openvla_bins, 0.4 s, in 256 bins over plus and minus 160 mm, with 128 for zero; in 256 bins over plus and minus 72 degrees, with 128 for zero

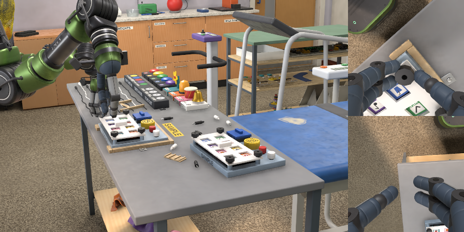R -147 -17 1108, 4 95 30, -35 -27 90, 20, tips 0 -19 145, 12 18 147, -12 18 147. L -274 -14 1799, 2 96 27, 45 -25 86, 19, tips 0 19 145, 12 -16 147, -12 -19 147. Base. Camera 1387, -3 -95 -30

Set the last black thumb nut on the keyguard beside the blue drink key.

128 128 128 128 128 128 41 128 128 128 128 128 128 128 128 128 127 125 127 128 128 128 68 128 133 128 128 121 128 128 123 128 128 128 128
